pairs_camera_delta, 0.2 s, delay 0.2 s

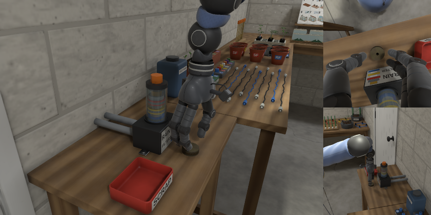R 86 78 656, -5 91 40, -70 26 -67, 56, tips 0 -40 177, 15 38 178, -15 38 178. Camera 398, 2 -91 -42

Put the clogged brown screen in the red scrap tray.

position x=-5 y=+25 z=+13 grip=+1 thumb thumb_x=+0 thumb_y=+0 thumb_z=+0 index index_x=+0 index_y=-1 index_z=+0 middle middle_x=+0 middle_y=+1 middle_z=+0
